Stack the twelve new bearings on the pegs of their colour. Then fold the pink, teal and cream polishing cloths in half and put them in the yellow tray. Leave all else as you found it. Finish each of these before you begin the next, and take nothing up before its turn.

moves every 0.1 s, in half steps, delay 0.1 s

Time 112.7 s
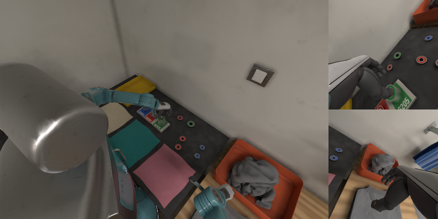C550 R555682283500600500593500536060t515509624i521584625m504584625e536604207 L502693397501600501418502443046t515484624i521423625m504423626e408651402

L563500436500510500500
L563500436500512500500
L563502436499512502500
L565500437499510502500
L563500436500510500500
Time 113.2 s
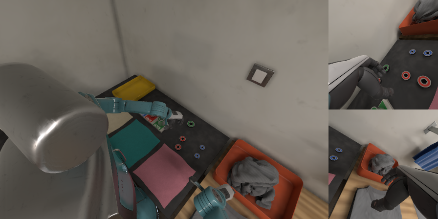C550 R555682283500600500593500536060t515509624i521584625m504584625e536604207 L518693379500600501412501452046t515484624i521423625m504423626e427662393

L563500436498510499500
L563502436498510499500
L563500436500510500500
L563500436500510500500
L563502436498512499500
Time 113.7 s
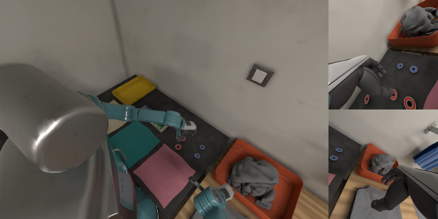C550 R555682283500600500593500536060t515509624i521584625m504584625e536604207 L537693360500600500408500461046t515484624i521423625m504423626e450665379

L562510437498512499500
L558520442500512500500e551490462
L545544454500508500500
L529568469
L513584485
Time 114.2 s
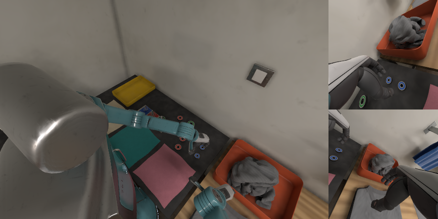C550 R555682283500600500593500536060t515509624i521584625m504584625e536604207 L549700347499600500405499469046t515484624i521423625m504423626e460664371

L503584497
L499568502
L499542502
L499520502
hold
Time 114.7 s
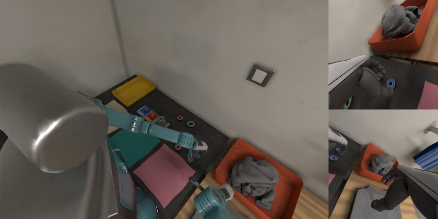C550 R555682283500600500593500536060t515509624i521584625m504584625e536604207 L550716346500600500405500468046t515484624i521423625m504423626e459667365

hold
L500500500
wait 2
L500504500
L500510500
L498516499
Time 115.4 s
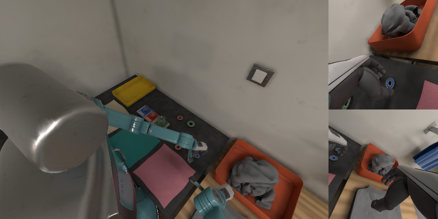C550 R555682283500600500593500536060t515509624i521584625m504584625e536604207 L550718346500600500405500468046t515484624i521423625m504423626e459668365

L500520497
L500518500
L502516501
L500512500
L500508500
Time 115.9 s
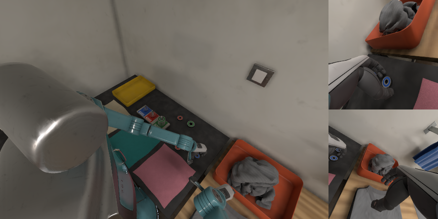C550 R555682283500600500593500536060t515509624i521584625m504584625e536604207 L550722346500600500405500468046t515484624i521423625m504423626e458668364

L500504500
hold
Lt500496500i500503500m500503500
Lt500491500i500508500m500509500
Lt500487500i500512500m500513500
Lt500488500i500512500m500513500
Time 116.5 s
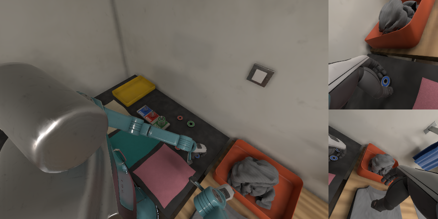C550 R555682283500600500593500536060t515509624i521584625m504584625e536604207 L550723346500600500405500468035t515478624i521428626m504429626e458668363

Lm500506499
Lt500497499i500502499m500502499
Lt501491497i500504498m501503498
Lt501486495i499508497m501505497
Lt501486496
Lt501485496i499510497m500507498
hold
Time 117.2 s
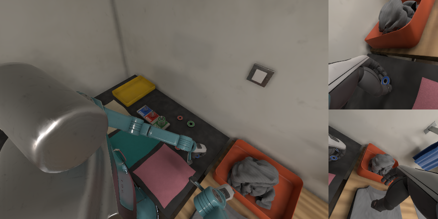C550 R555682283500600500593500536060t515509624i521584625m504584625e536604207 L550723346500600500405500468025t515473624i521433625m504434625e458668363

Lt501490498i500507499m500505499
hold
hold
hold
hold
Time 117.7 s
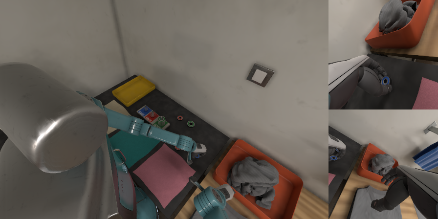C550 R555682283500600500593500536060t515509624i521584625m504584625e536604207 L550723346500600500405500468025t515474624i521434626m504434626e458668363

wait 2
L500496500
L500488500
L500476500
L500464500
L502450501e506490518
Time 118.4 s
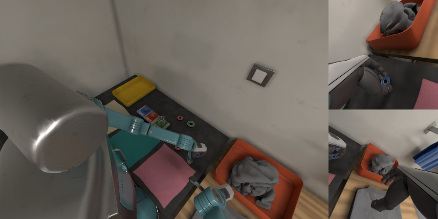C550 R555682283500600500593500536060t515509624i521584625m504584625e536604207 L550719346500600500405500468025t515474624i521434626m504434626e458668364

L502440501
L500432500
L499426502
L489428509t500488497
L480436520t500489497
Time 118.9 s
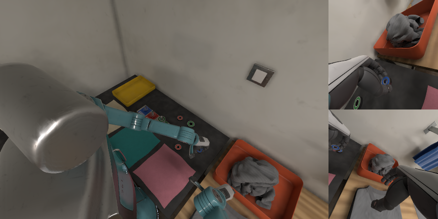C550 R555682283500600500593500536060t515509624i521584625m504584625e536604207 L549700346500600500405500468025t515474624i521434626m504434626e460665369

L467454535500496500500t500488497
L454474547500490500500t501487497i499508498m500505498
L447492552500490500500t501486497i499509497m500506498e454502542
L446498554502490501500t501485496
L447500555500490503500t501487497i500508498
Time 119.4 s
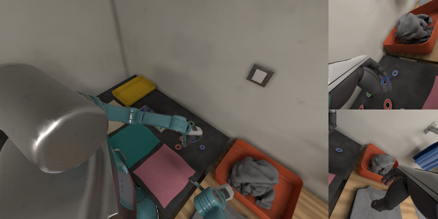C550 R555682283500600500593500536060t515509624i521584625m504584625e536604207 L538693359501600500408501462025t515474624i521434625m504434626e451665379

L446502554499492502500t501489498i500506499m501504499
L445502555500492500500
L446500557500490500500
L447500555499490502500m500505498
L446500554502492501500
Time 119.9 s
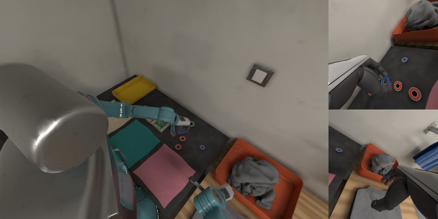C550 R555682283500600500593500536060t515509624i521584625m504584625e536604207 L524694374500600499411500454025t515474625i521434626m504434626e435664388

L446500554502492501500
L446500554500492500500
L447500555500490500500e440474533
L447500555500490500500
L447500555499492502500
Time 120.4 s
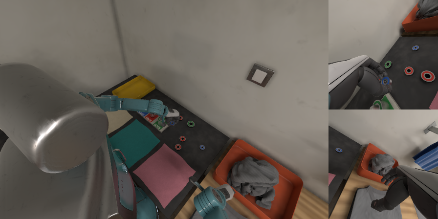C550 R555682283500600500593500536060t515509624i521584625m504584625e536604207 L511694387501600500415501448025t515474625i521434626m504434626e422660395

L446500554500492503500
L446500554502490501500
L446500554500490500500
L445500555500492500500
L445502555500492500500
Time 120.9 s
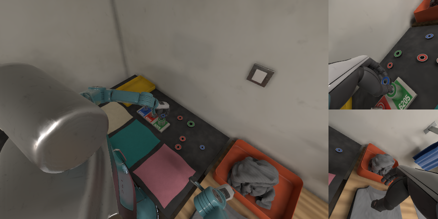C550 R555682283500600500593500536060t515509624i521584625m504584625e536604207 L497694402500600500419500441025t515474625i521434626m504434626e406650402

L447502555500490500500i499507498
L447500555500490500500i499506498
L445500555502490501500
L446498554502492501500
L449500553500492500500t501488497i500507498
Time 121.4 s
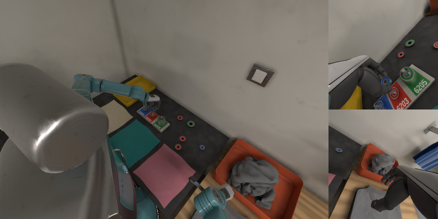C550 R555682283500600500593500536060t515509624i521584625m504584625e536604207 L482694417500600500424500435025t515474625i521434625m504434626e392634406

L447500555499492502500t501486496i500508497
L445500555500490503500t501485496i500509498m500506498
L446504554502490501500e463510473
L455520543500492500500i499509498e473508479
L468534531m501506498e486506488
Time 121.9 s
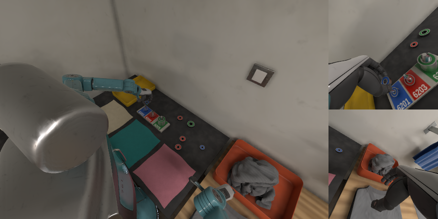C550 R555682283500600500593500536060t515509624i521584625m504584625e536604207 L468695432500600499430500429024t515474624i522435625m503434626e380631401

L484540515502498501500e498508496
L496538505t500490497i499506498m501505498
L500528500
L500516500
L500508500i500505499m500504499
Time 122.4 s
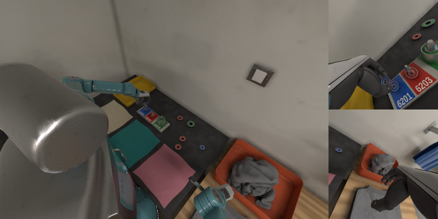C550 R555682283500600500593500536060t515509624i521584625m504584625e536604207 L466703434499600500431500428025t515474624i521435625m504434626e381633400

hold
hold
hold
hold
L500502500
L501504498
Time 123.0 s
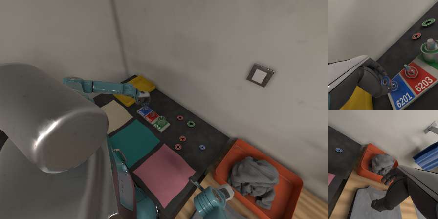C550 R555682283500600500593500536060t515509624i521584625m504584625e536604207 L466704434499600500431500428025t515474624i521434625m504434626e381634400

L501506498
L501508498
L500510500500500497500
L500510500
L500510500500500500500
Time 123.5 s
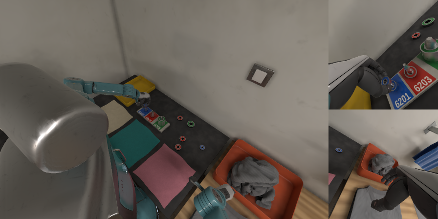C550 R555682283500600500593500536060t515509624i521584625m504584625e536604207 L466706434501600500431500428025t515474624i521434625m504434626e381635400

L500510500
L500510500
L500510500
L500510500
L500510500
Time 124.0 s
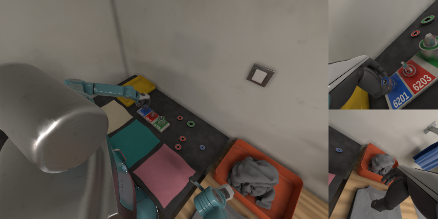C550 R555682283500600500593500536060t515509624i521584625m504584625e536604207 L466709434500600500431500428025t515474624i521434625m504434626e382637399

L500510500
L500510500
L500510500t501490498i499506498m501505498
L500510500
L500510500
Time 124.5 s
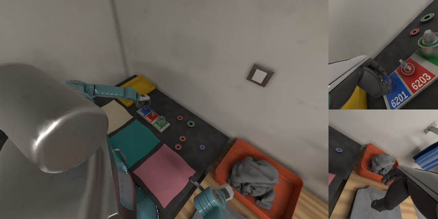C550 R555682283500600500593500536060t515509624i521584625m504584625e536604207 L466712434500600500431500428025t515474624i521435625m504434626e382638399

L500508500
L500506500
hold
L500502500
hold
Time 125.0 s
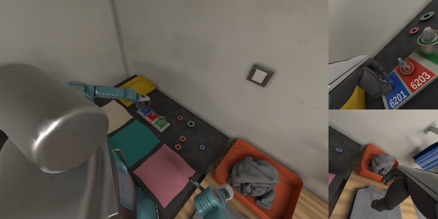C550 R555682283500600500593500536060t515509624i521584625m504584625e536604207 L466713434500600500431500428025t515474624i521435625m504434626e383639399

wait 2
Lt501494499i500503499m500502499
Lt499500500i500501500m500501500
Lt500501500i500499500m500499500
Lt500502500i500498500m500498500
Lt500502500i500497500m500497500
Lt500502500i500497500m500497500
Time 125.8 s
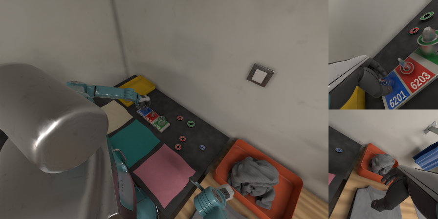C550 R555682283500600500593500536060t515509624i521584625m504584625e536604207 L466713434500600500431500428029t515477624i521433625m504432626e383639399

Lt500505500i500494500m500493500
Lt501503500m500495500
Li500496500
hold
hold
hold
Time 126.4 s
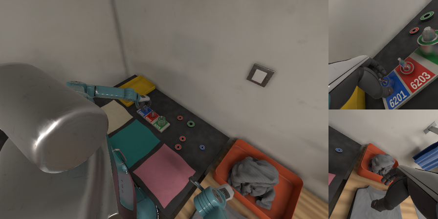C550 R555682283500600500593500536060t515509624i521584625m504584625e536604207 L466713434500600500431500428040t515480624i521426625m504426626e383639399

L500488500
L500472500
L500446500
L503426497
L516420487e495466512
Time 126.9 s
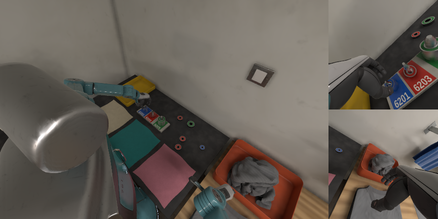C550 R555682283500600500593500536060t515509624i521584625m504584625e536604207 L466703434500600500431500428040t515480624i521426625m504426626e380634400

L531430476t500503500i500498500m500498499e508472518
L550454464500506500500i500497500m500497499e529474528
L563478454500512500500m500497500e547470538
L562494453500512500500
L554500459500508500500
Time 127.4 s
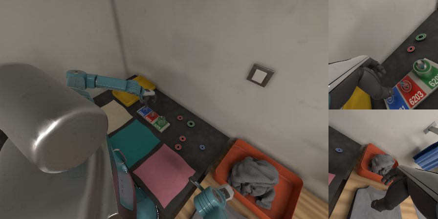C550 R555682283500600500593500536060t515509624i521584625m504584625e536604207 L477692425500600500427500432045t515483624i521423625m504423625e386628405

L551500462500508500500e543524511
L559500456498508499500e538576490
L570502447498510499500e550594482
L573500446500512500500
L573500446500512500500
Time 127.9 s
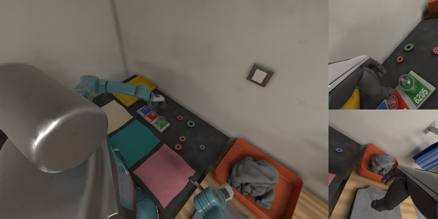C550 R555682283500600500593500536060t515509624i521584625m504584625e536604207 L493693413500600500422500438045t515483624i521423625m504423626e399637407

L573500446498512499500
L570500447498510499500
L570500447500510500500
L570500447501510498500
L570502447501510498500
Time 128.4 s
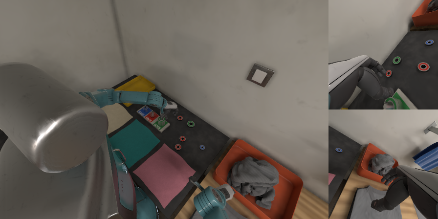C550 R555682283500600500593500536060t515509624i521584625m504584625e536604207 L513693396500600500415500447045t515483624i521423625m504423626e422655400

L570502447500510500500
L571500448500510500500
L571500448498510499500
L568500448498510499500
L568500448501510498500
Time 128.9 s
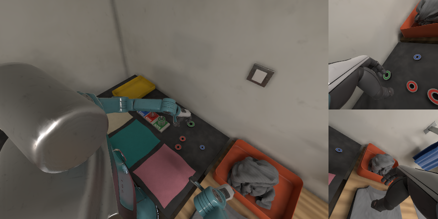C550 R555682283500600500593500536060t515509624i521584625m504584625e536604207 L530693383500600500411499454045t515483624i521423625m504423626e437659393

L568502448501512498500
L570502447500512500500
L570500447500510500500
L570504447500510497500
L567514450500512497500
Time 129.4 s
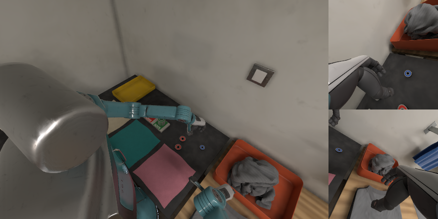C550 R555682283500600500593500536060t515509624i521584625m504584625e536604207 L549693369499600500407500463046t515483624i521423625m504423626e456660382

L559530456500510500500
L541552467500506500500
L524572481e512506474
L509586492e502508486
L503580500e498510487
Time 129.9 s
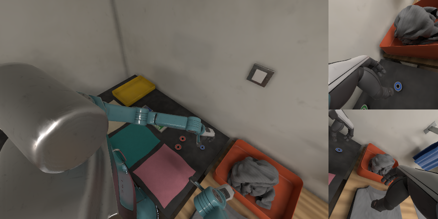C550 R555682283500600500593500536060t515509624i521584625m504584625e536604207 L560706360499600500405499469046t515483624i521423625m504423626e466659371

L499558502e496510489
L497534500
hold
hold
hold
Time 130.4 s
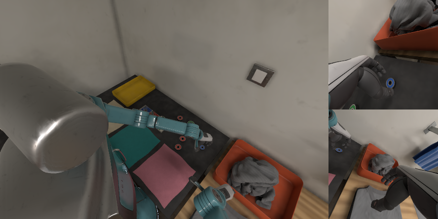C550 R555682283500600500593500536060t515509624i521584625m504584625e536604207 L560717360500600500405500469046t515483624i521423625m504423626e466660369

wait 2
L502506501
L502512501
L500516500
L500520500
L500520500
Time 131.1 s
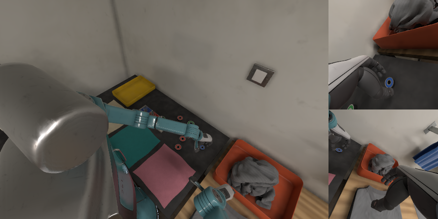C550 R555682283500600500593500536060t515509624i521584625m504584625e536604207 L560720360500600500405500469046t515483624i521423625m504423626e466661368

L501516498
L500512500
L500508500
hold
L500502500
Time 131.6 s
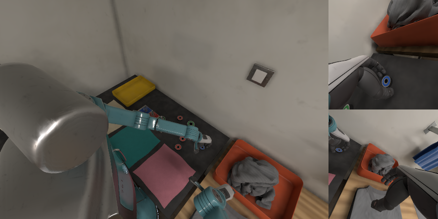C550 R555682283500600500593500536060t515509624i521584625m504584625e536604207 L560723360500600500405500469046t515483624i521423625m504423625e467661367

Lt500497500i500502500m500503500
Lt500491500i500508500m500509500
Lt500488500i500512500m500512500
Lt500489500i500512500m500513500
Lt500501500i500508500
Lt500497499i500502499m500498499
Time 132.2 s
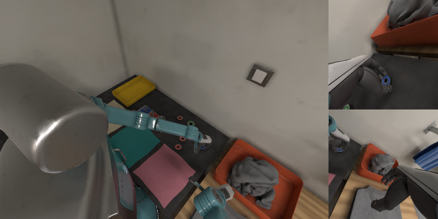C550 R555682283500600500593500536060t515509624i521584625m504584625e536604207 L561723360500600500405500469026t515475625i521433626m504434626e467661367

Lt501490497i499503498m500498498
Lt502484496i499505498m500499499
Lt502487497m500502499
Lt501487497i500509498m500505499
Lt501488497i500510498
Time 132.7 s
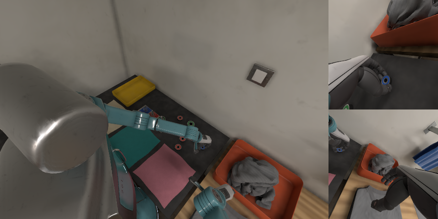C550 R555682283500600500593500536060t515509624i521584625m504584625e536604207 L560723360500600500405500469025t515473624i521432625m504433625e467661367

hold
L500502500
hold
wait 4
L500496500
L500490500
